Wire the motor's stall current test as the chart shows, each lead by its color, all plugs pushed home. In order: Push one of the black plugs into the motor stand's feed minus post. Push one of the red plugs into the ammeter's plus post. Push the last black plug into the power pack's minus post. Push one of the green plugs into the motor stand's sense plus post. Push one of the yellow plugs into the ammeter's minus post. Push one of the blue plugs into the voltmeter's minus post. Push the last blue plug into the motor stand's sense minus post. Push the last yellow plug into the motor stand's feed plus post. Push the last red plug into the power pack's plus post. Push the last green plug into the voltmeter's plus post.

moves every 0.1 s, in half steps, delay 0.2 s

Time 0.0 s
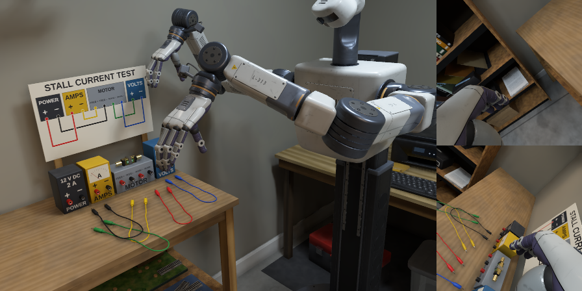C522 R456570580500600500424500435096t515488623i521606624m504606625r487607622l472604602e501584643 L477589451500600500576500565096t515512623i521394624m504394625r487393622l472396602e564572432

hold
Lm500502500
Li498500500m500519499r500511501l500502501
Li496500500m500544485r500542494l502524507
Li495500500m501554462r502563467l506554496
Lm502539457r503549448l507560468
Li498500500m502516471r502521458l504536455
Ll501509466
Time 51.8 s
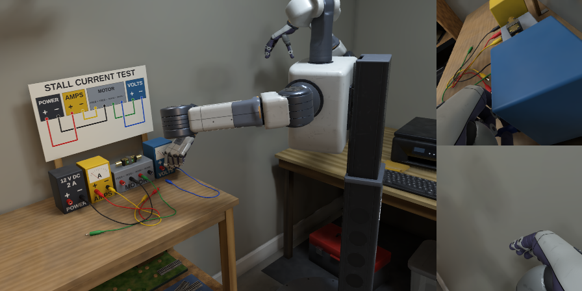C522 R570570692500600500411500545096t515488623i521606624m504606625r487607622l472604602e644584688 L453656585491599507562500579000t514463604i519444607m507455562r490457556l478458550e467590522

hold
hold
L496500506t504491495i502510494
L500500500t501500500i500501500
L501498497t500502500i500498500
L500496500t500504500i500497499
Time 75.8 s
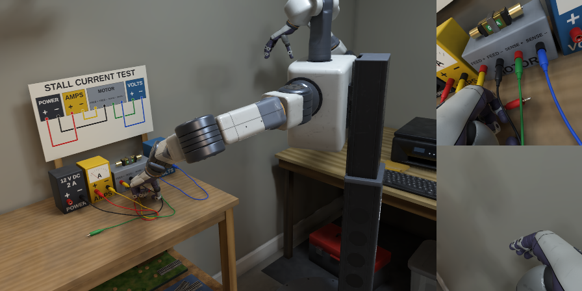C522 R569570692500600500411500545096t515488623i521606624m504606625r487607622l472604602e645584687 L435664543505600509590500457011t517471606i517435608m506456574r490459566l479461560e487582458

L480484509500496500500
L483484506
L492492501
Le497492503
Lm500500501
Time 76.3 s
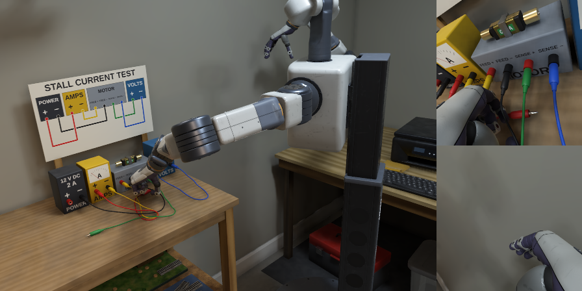C522 R569570692500600500411500545096t515488623i521606624m504606625r487607622l472604602e645584687 L433662545503600509596500471011t517471606i517435608m506456574r490459566l479461560e484583461

hold
hold
L499500503
L496500506
L493500509
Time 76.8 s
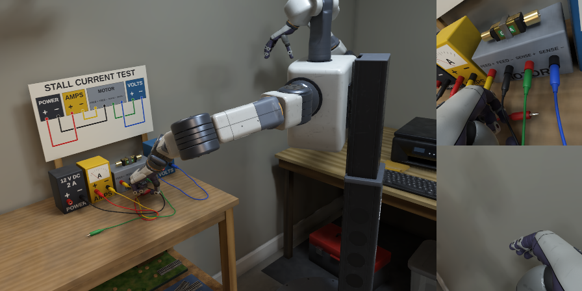C522 R569570692500600500411500545096t515488623i521606624m504606625r487607622l472604602e645584687 L433661545503600509596500471011t517471606i517435608m506457574r490459566l479461560e484582462

L491500510
L489500510
L489500510m499500500
L491498510
L493500509
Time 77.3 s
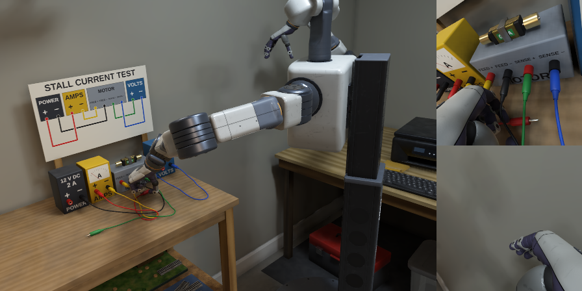C522 R569570692500600500411500545096t515488623i521606624m504606625r487607622l472604602e645584687 L431662548503600509596500471010t517471606i517435608m506457574r490459566l479461560e482582464

L494506506
L498510505m500499501
L499514503
L499512503
L502510499
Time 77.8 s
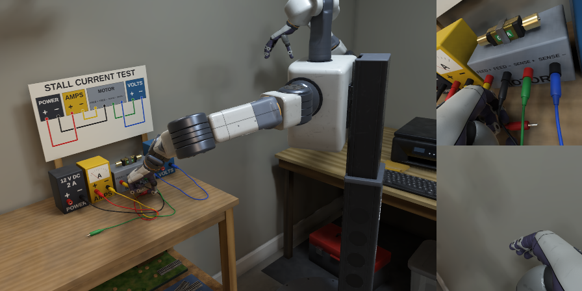C522 R569570692500600500411500545096t515488623i521606624m504606625r487607622l472604602e645584687 L430663549503599510596500471010t517471606i517435608m506457574r490459566l479461560e481583465

L507506495
L510504492m500498501
L509504490
L509502490m500499501
L509502490
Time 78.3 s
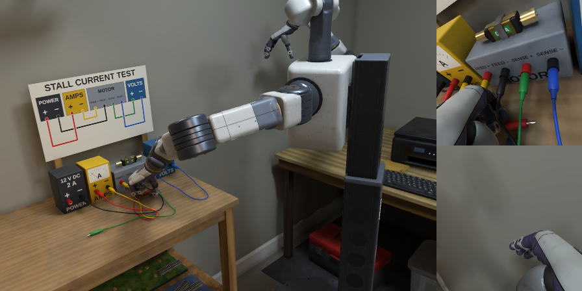C522 R569570692500600500411500545096t515488623i521606624m504606625r487607622l472604602e645584687 L431664547503599510596500471011t517471606i517435608m506456574r490459566l479461560e482583464

L509502490
L509502490i500499500
L507502491
Lm500501500
Li500501500
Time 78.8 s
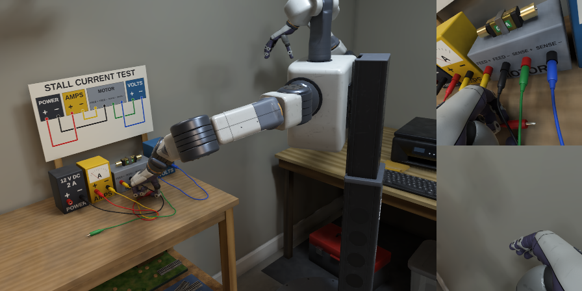C522 R569570692500600500411500545096t515488623i521606624m504606625r487607622l472604602e645584687 L433664545503600510596500471012t517471606i517434608m506456575r490459566l479461560e483583462

Lm500501499
hold
L500500500i500501500
L498500505500498500500
L495500510500496500500i500501500
L498500513500490500500
L505500513501490502500
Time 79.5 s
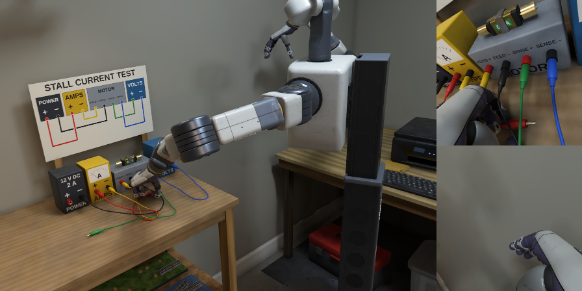C522 R569570692500600500411500545096t515488623i521606624m504606625r487607622l472604602e645584687 L433664545503600509596500471011t517471606i518434608m506457574r490459566l479461560e484583462

L511500502501504502500
L516500490500522500500
L518500479500532500500t500501500
L518500479500534500500
L512500485500524500500
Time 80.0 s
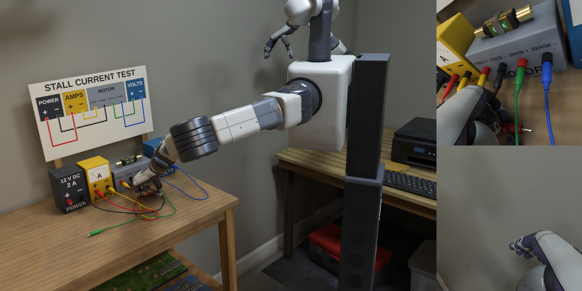C522 R569570693500600500411500545096t515488623i521606624m504606625r487607622l472604602e645584687 L435664547503600509595500470010t517471606i518435608m506457574r490459566l479461560e484584462

hold
hold
hold
hold
hold
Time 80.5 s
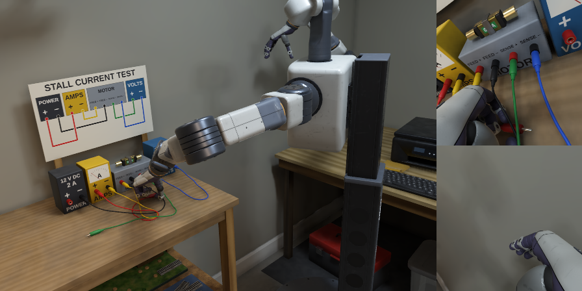C522 R569570692500600500411500545096t515488623i521606624m504606625r487607622l472604602e645584687 L437664544504600509589500455011t517472606i518435608m506457574r490459566l479461560e487583458

hold
L502502499
hold
hold
hold
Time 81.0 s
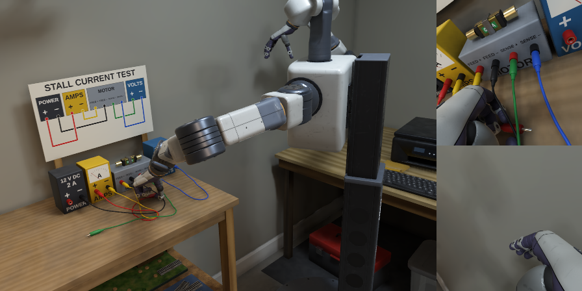C522 R569570692500600500411500545096t515488623i521606624m504606625r487607622l472604602e645584687 L437664544504600509589500455011t517472606i518434608m506457574r490459566l479461560e487583458

L507500495500494500500
L511500490500486500500e504496494
L514500486500482500500
L512500487500482500500
L508500493500488500500
